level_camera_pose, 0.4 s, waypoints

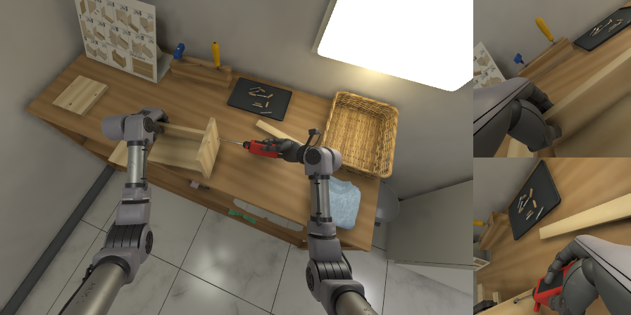R 102 667 356, -98 10 15, 18 77 61, 21, tips 0 25 122, 21 47 118, 5 75 125, -14 79 122, -33 71 109. L -287 691 437, 4 99 10, -26 11 -96, 8, tips 15 -36 123, 22 -60 125, 5 -60 126, -12 -61 121, -30 -56 109. Base. Head 0 66. Camera 1528, 0 91 41, 100 0 0
R526667339402510515518577561021t500500500i500500500m500500500r500500500l500500500 L428673359504599510474511404008t500500500i500500500m500500500r500500500l500500500 B500500500 E500500

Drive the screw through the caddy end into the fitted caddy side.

R526666339402510516517577561007t508541483m500477492r503492499l505497500 L429673359505599509474510404000t510455470i498521491m500512495r500503499
